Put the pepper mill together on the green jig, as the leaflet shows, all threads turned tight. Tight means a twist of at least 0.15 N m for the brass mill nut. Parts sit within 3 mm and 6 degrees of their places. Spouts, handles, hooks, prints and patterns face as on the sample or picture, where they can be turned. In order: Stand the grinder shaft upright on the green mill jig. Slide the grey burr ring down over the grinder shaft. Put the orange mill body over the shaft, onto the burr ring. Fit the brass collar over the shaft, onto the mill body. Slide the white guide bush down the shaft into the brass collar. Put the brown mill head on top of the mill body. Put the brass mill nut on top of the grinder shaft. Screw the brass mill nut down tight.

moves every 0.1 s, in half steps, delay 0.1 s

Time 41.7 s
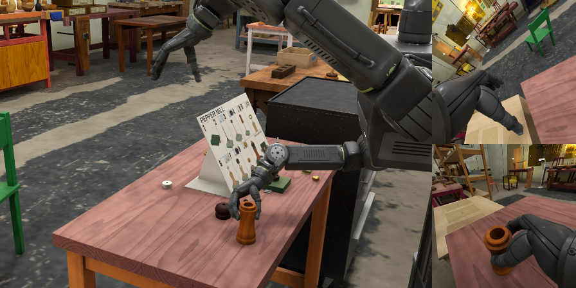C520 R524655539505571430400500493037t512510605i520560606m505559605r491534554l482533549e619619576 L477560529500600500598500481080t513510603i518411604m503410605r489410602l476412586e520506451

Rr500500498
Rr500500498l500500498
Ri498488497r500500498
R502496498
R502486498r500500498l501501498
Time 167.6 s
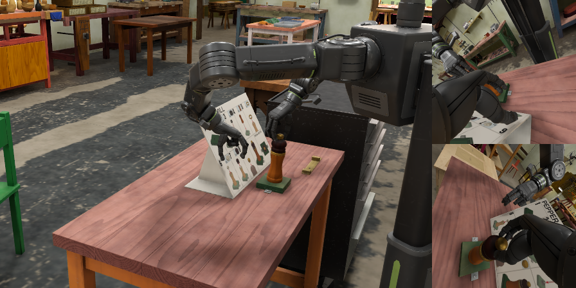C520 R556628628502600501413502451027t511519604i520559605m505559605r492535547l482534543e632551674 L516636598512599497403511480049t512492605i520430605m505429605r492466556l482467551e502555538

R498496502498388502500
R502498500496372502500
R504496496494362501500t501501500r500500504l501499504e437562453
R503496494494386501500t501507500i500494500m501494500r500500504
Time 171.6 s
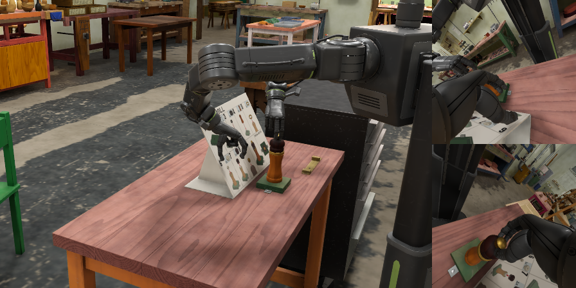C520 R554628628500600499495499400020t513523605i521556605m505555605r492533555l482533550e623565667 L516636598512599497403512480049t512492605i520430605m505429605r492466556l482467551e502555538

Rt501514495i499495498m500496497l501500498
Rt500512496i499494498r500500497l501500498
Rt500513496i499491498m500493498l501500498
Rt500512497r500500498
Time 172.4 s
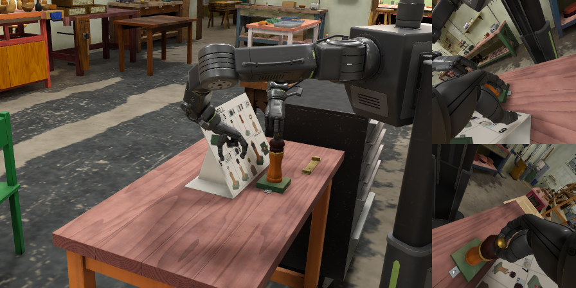C520 R554628628501600501480501402017t511525604i520554605m506555605r492533550l482533545e624565668 L516636598512599497403512480049t512492605i520430605m505429605r492466556l482467551e502555538

R506498497498626502500
R506498497496612504500e509398511
R508498495496598502500t504514496r499501499l500501499e502434504
R507500491496594500500e519504510 Le499498508
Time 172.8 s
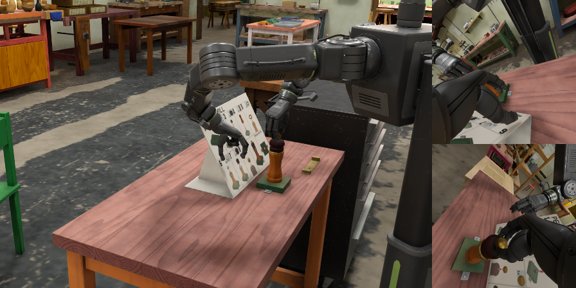C520 R555628629501600502424502435017t511525604i520554605m506555605r492533549l482533544e630552673 L516636598512599497403511480049t512492605i520430605m505429605r492466556l482467551e502555538

R507500493496602502500
R502500498498618504500
R498498502501634506500t504513496m499495498r500501499l500501500e499598488
R496496502501616506500t502506498i499497499m500498499
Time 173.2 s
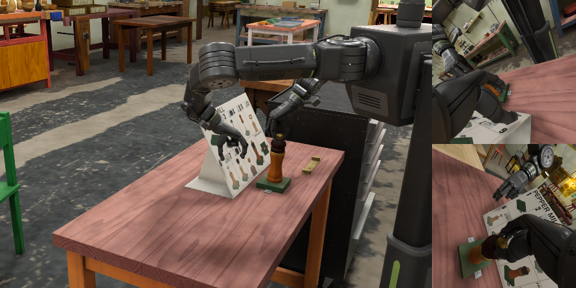C520 R556628628502600500400502495017t512525604i520554605m506554604r491534548l482534543e634560674 L516636598512599497403511480049t512492605i520430605m505429605r492466556l482467551e502555538

R496496500501578506500t499500500i500501500m501500500r500499500l500499500
R498496500500512504500t499499500m500501500r500499501l500499500
R502498500500444500500t500499500i500502500m500501500
R506500501500398500500t501498500i500502500m500502500e516432518
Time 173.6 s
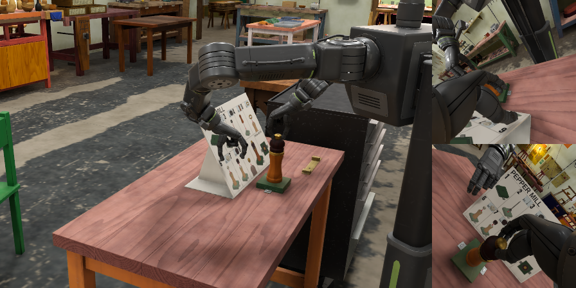C520 R555628627500600500402500521020t510523604i521556605m506556605r492534548l482534543e632565673 L516636598512599497403512480049t512492605i520430605m505429605r492466556l482467551e502555538

R508498503500378500500t501497500i500503500m500503500
R502496504498382502500t500496500i500503500m500504500e475394495 Le500500502
R495492507498396504500l501500501e483450496
R491492507499408506500t500498500r500500501
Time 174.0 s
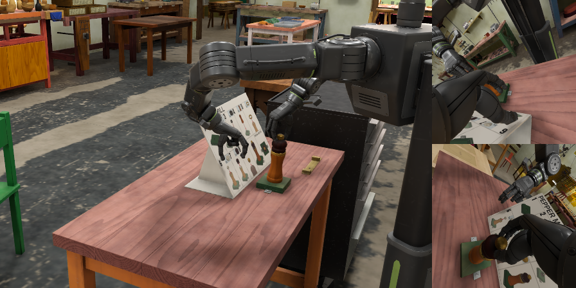C520 R556629627503600500409503458027t511520604i521559605m506559604r492534548l482534543e633553674 L516636598512599497403511480049t512492605i520430605m505429605r492466556l482467551e502555538

R494494505498402504500t501499500i500501500r500500502l500499503
R500494500498386502500r500501504
R504496498496370500500t501499500r500500503l500499504e460580466
R504496496494364501500t501502500i499499500m500499500r500500505l501500505e430552449
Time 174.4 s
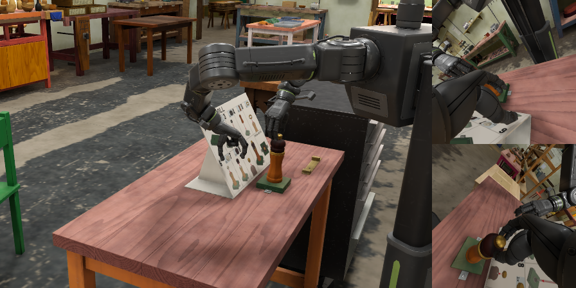C520 R555628629501600502445502417029t512518604i521560605m506560605r492534551l482533546e631558674 L516636598512599497403511480049t512492605i520430605m505429605r492466556l482467551e502555538

R501496494494394503500t501508500i499493500m500493500
R499496494496436502500t500507501m500494501l500500502
Rt500505499i500499500m499499500r500501500
Rt501508498i500498499m499499499r500500498l500500498
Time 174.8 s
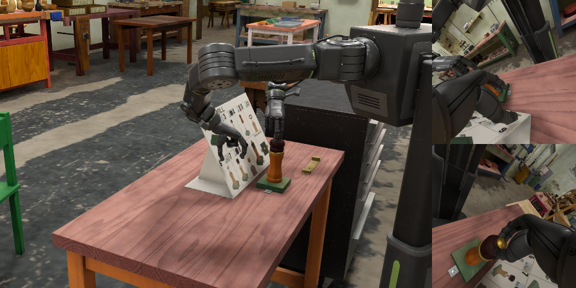C520 R554628628500600499496499400020t513523605i520556605m506555605r492534555l482533550e623565667 L516636598512599497403512480049t512492605i520430605m505429605r492466556l482467551e502555538

R506498501t501511496i499496499m499497498
Ri499494498r500500498
Rt500510497i499492498m500494498r500500498l501500498
Rr500500498
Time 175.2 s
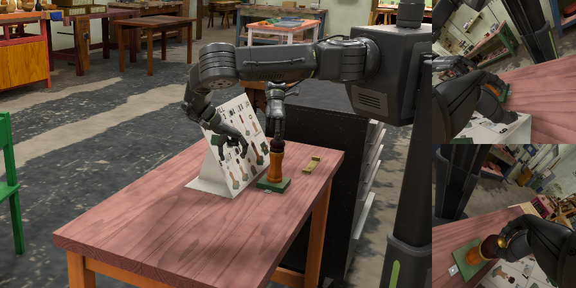C520 R555628628500600500498500400018t513526604i520556605m505556604r492534553l482533548e622565667 L516636598512599497403511480049t512492605i520430605m505429605r492466556l482467551e502555538

Rt500510497r500500498l501500498
R504498500500522500500t501514496i499491498m500493498r500500498l500500498
R504498500500566500500t501516495r500500498e539482530
R504498502500604500500t501517495i499490498m500492498r500500498l500500498
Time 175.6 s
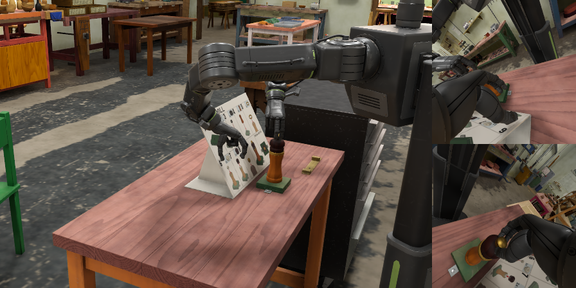C520 R554628628501600500486500401017t512525604i520555605m505555605r492534550l482533546e624564668 L516636598512599497403511480049t512492605i520430605m505429605r492466556l482467551e502555538

R506498499500626502500m500492497r500500498e553434541
R506498499498626502500e535414528
R508498495496616502500t504517494i498491497r500501499l500501499e516420514
R507500493496606502500e524480514 Le500502502
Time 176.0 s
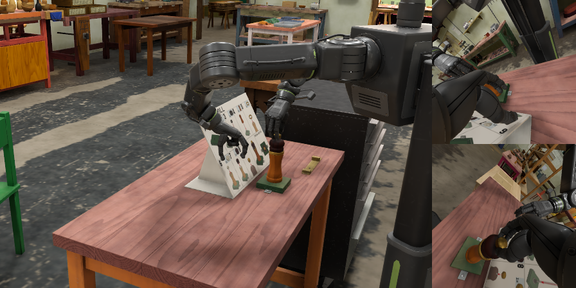C520 R555628629501600502433502426016t511525604i521554605m505555605r492534549l482533544e630556673 L516636598512599497403511480049t512492605i520430605m505429605r492466556l482467551e502555538

R507500491496610502500e529544511
R503500494496620502500
R500498500498634504500t504518494r499501499l500501499
R498496502501632506500t503512497i499494499m500495499r500501499e486582479
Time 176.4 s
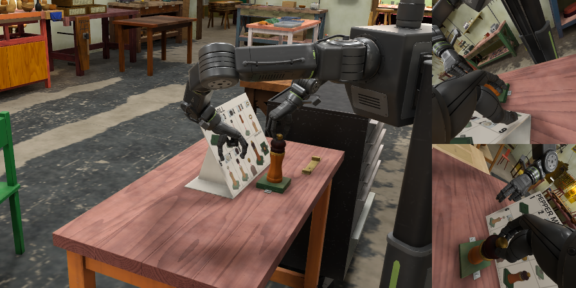C520 R556628627503600500403503478016t511525604i520554605m505554604r492534548l482534544e634557675 L516636598512599497403511480049t512492605i520430605m505429605r492466556l482467551e502555538

R496494500501598506500t501503500i500499500m500499500r501500500l500499500
R498496500501542506500t500499500i500501500m500501500r500499501l500499501e485512490
R500498500500470502500t500499500i500501500m500501500r500499501
R504500502502412500500t500499500i500502500m500502500
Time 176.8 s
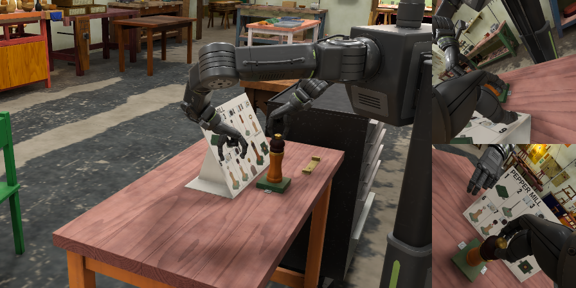C520 R555628628500600499403500524020t511523604i520556605m505556605r492534548l482534544e633567673 L516636598512599497403512480049t512492605i520430605m505429605r492466556l482467551e502555538

R506500503500384500500t500498500i500503500m500502500
R506498503500378500500t500495500i500505500m500505500r500500501l500500501
R499494506498390502500t501495500r500500503e477424496
R493492507498402504500r500499503l501499504
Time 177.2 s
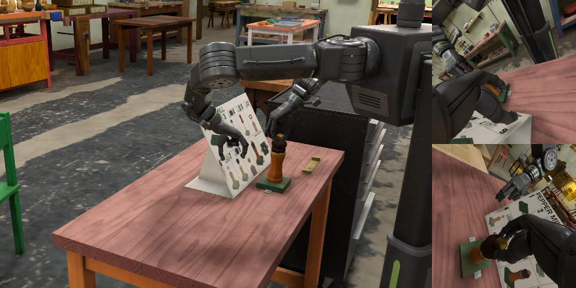C520 R556629628503600500410503457029t511519605i520560605m505560605r492534549l481534545e632552674 L516636598512599497403511480049t512492605i520430605m505429605r492466556l482467551e502555538

R492492505498402504500r500499503
R496494500496390504500r500500504
R502496500496374502500l500500502
R504496498494362503500t500501500i500499500r499501503l500500502e437564453
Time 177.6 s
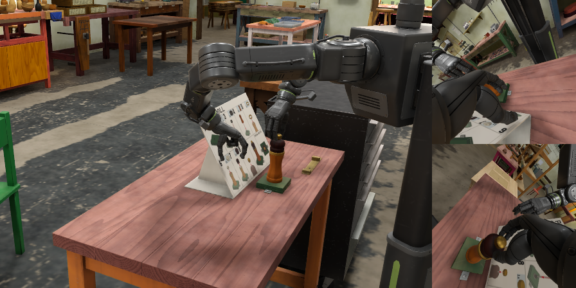C520 R555628629502600502440502420031t512518605i520561605m505561605r492533553l482533548e632557674 L516636598512599497403511480049t512492605i520430605m505429605r492466556l482467551e502555538

R503496494494382503500t500507500i500493500m500495500
R501494494496422502500t500511500i500488500m500489500
Rt500504500i500496500m500496500
R504498500500486500500t501506498i499498499m500499499r500500499
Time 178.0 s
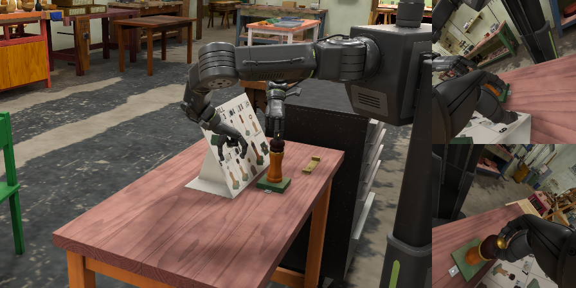C520 R554628628500600500495500400019t512523605i521555606m505555605r491534555l482533550e623565667 L516636598512599497403511480049t512492605i520430605m505429605r492466556l482467551e502555538

Rt502513496i498495498m500498498r500500497l500500498
Rm500496498l501500498
Rt501509498i499494498m500496499
R502498498t500510497i499493498r500500498l501501498
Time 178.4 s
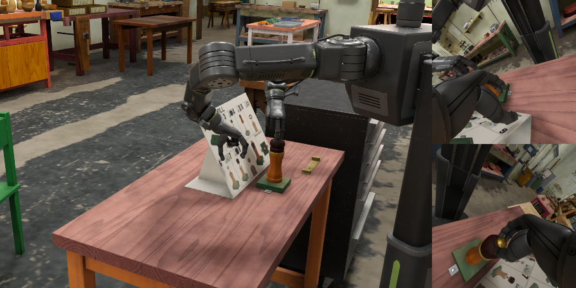C520 R555628629500600499498499400018t513525604i520556606m505556604r491534553l482533548e622566666 L516636598512599497403511480049t512492605i520430605m505429605r492466556l482467551e502555538

Rr500500498
Rt500512497i499492498m500495499r500500498l500500498
Rm500494498r500500498l500500498
R504498500500516500500e507492507
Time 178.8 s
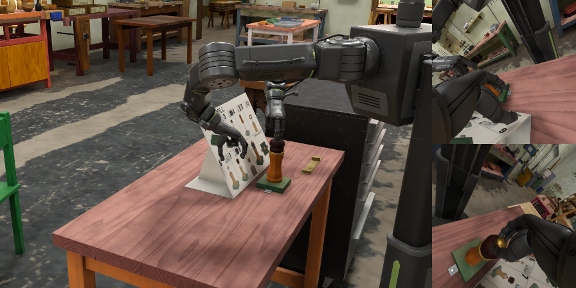C520 R554628628500600500498500400018t512525604i520556605m505555605r491534551l482533546e622565666 L516636598512599497403511480049t512492605i520430605m505429605r492466556l482467551e502555538

R504500500500538500500m500495498r500501498l500500498
R506500499500560500500
R506498499500572502500
R506498499500576502500t503513496r500501498l500501499e541470530
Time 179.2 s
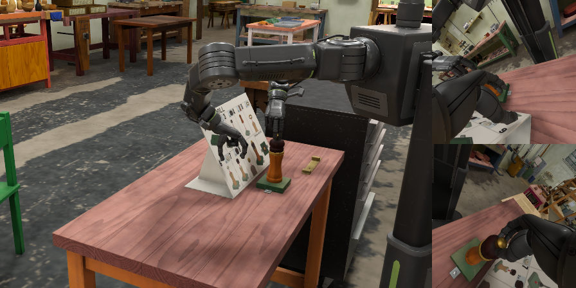C520 R555628628501600500477500403017t510525604i520555605m505555605r492535549l482533544e625564669 L516636598512599497403511480049t512492605i520430605m505429605r492466556l482467551e502555538

R504498498500578502500
R504500498498576500500t504514496i499492498m500494498
R504500498498572500500t504516495m500493498r500501499l500501499
R504498498498568500500t504518494i498490497m500492497e503442506
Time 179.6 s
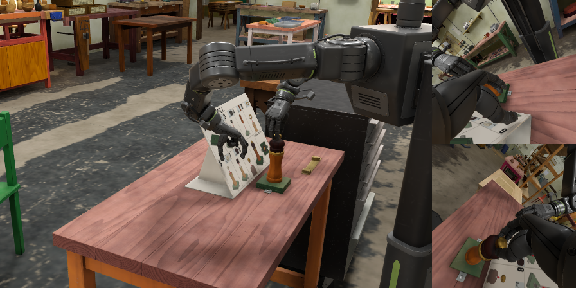C520 R555628628500600501439501421017t511525604i520554605m505555605r492536547l482534543e631558673 L516636598512599497403511480049t512492605i520430605m505429605r492466556l482467551e502555538

R506498497498564500500e504462504 Le500506502
R506498497498564500500t504518494e506484503 Le500506502
R506498495498564500500
R504500496498568502500t504515495i499492497m499494497
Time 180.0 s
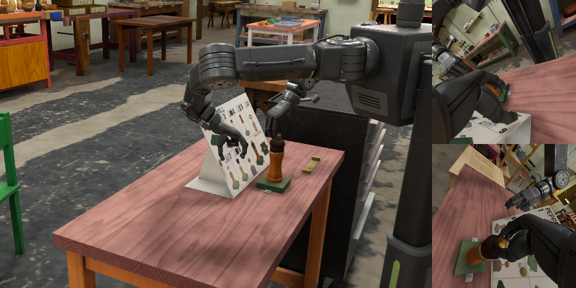C520 R555628628501600500413501451017t511525604i520554605m505555605r492536547l481535542e632551674 L516636598512599497403512480049t512492605i520430605m505429605r492466556l482467551e502555538

R502500498500570502500t504513496i499493498m499494498
R500498500500574502500t504515495i499492498
R500498500500578502500t504517494i498491498m500493498
R500498500500580502500t504518494i498490497
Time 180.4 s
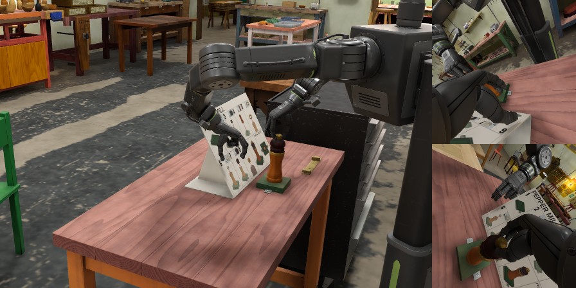C520 R555628628501600500401501483017t512525604i521555605m505555604r492536547l481535542e634557675 L516636598512599497403511480049t512492605i520430605m505429605r492466556l482467551e502555538

R500498500500582502500m500492497e482552482
R502498500500566502500
R502498500500542502500
hold
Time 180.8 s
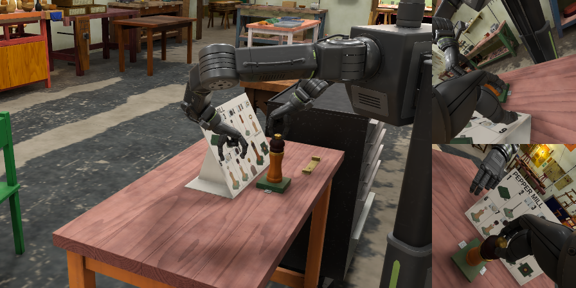C520 R555628628500600499403500523016t512526604i520555605m505555605r492536547l481535542e633566673 L516636598512599497403511480049t512492605i520430605m505429605r492466556l482467551e502556538

Rt503515495i499491497m500494497
Rt503512497i499493498m500495499
hold
R504498498500502500500t502508498i499495499m500497499
Rt501503499i500499499m500499499
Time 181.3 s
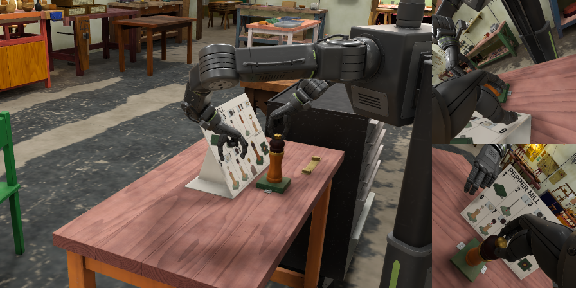C520 R555628628499600500404500528017t512525604i521555605m505555605r492536547l481535542e632567672 L516636598512599497403511480049t512492605i520430605m505429605r492466556l482467551e502556538

R504498498500492500500t500500499i500501500m500500499
R504500500502452500500t500499500i500501500m500501500
R504500502502410498500t500499500i500502500m500502500e518442520
R504500502500382498500t500498500i500502500m500503500
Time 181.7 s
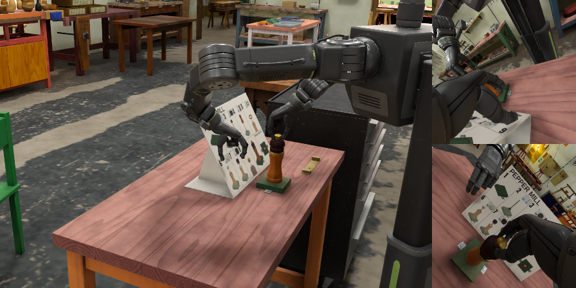C520 R555628628500600500402500522020t512523604i521556605m505556605r492536547l481535542e633567673 L516636598512599497403511480049t512492605i520430605m505429605r492466556l482467551e502556538

R504498502498376500500t500495500i500505500m500506500r500500501l500500501
R498494504496388504500i499504500r500499504l501498502
R493492507499400506500r500497504l500499504e487478495
R493492509499400506500m501501501r500498505l501499505
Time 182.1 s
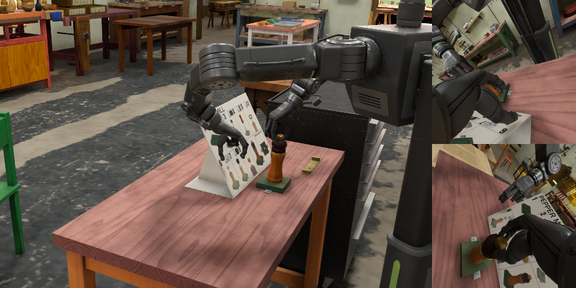C520 R556629627503600500409503458029t512519604i521561605m505561605r492536548l482535543e632553674 L516636598512599497403511480049t512492605i520430605m505429605r492466556l482467551e502556538

R498494504498388502500m501499501r500500503l500499504
R502496500496374500500r500500503l501499503
R504496496494364501500t501500500i500499500m500499500r500500503l500499503e439564454
R501496494494384503500t501506500i500494500m500494500l500500502e433532453 Le499498506
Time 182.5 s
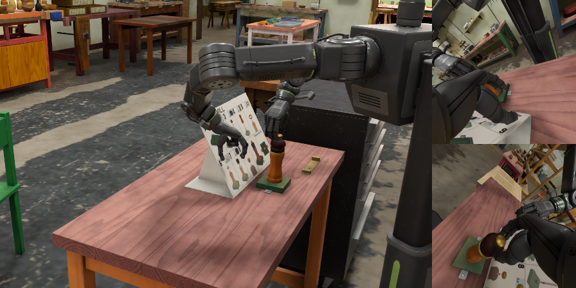C520 R555628629502600502447503415031t512518604i520561605m506561606r492534553l482533548e631561673 L516636598512599497403511480049t512492605i520430605m505429605r492466556l482467551e502555538

R501496494494424503500t500511500i500488500m500489500
R502496496498462502500t500503499i500498499m500498499
Rt501509498i499496499m499496498r500500498l500500498
Rt502517494i498494497m499494496l501500498
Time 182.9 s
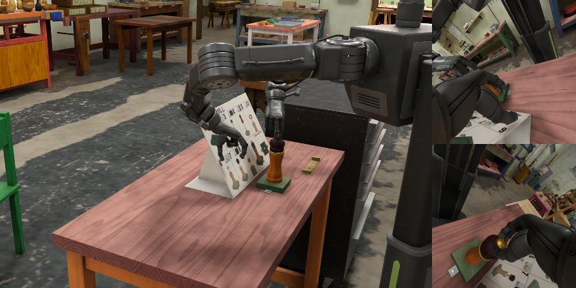C520 R554628628500600499495499400020t513523605i520555606m506555606r492534555l482533550e622565667 L516636598512599497403511480049t512492605i520430605m505429605r492466556l482467551e502555538

R504498502500498500500t502518494i499491497m500491497r500500497
Ri499490497l501501498
Rt501516495m500492497r500500498
Rr500500498l500500498
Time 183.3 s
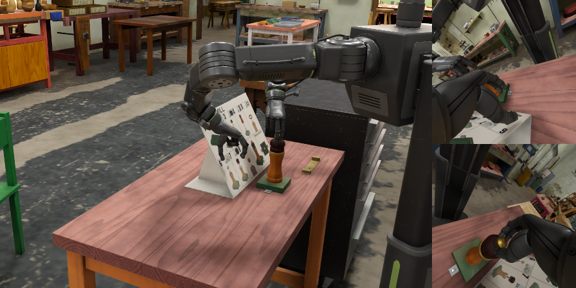C520 R555628628500600499498499400017t514525604i520556605m506555605r492534552l483533548e622565667 L516636598512599497403511480049t512492605i520430605m505429605r492466556l482467551e502555538

Rr500500498l500500498
R504498500500508500500
R504498500500530500500r500500498l500500498
R504498498500552500500
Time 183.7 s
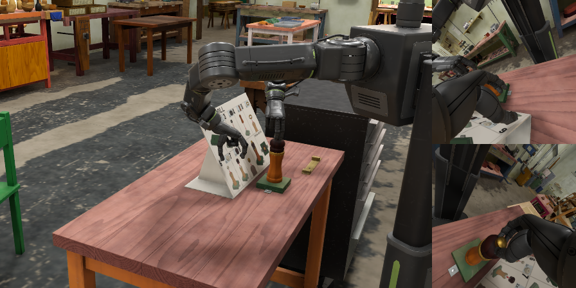C520 R555628628501600499497499400017t513525604i520555605m505554605r492534550l482533546e622565667 L516636598512599497403511480049t512492605i520430605m505429605r492466556l482467551e502555538

R506498497500568500500e539480530
R506498499500576502500r500501498l500501499
R506498499500576502500
R504498498500576502500
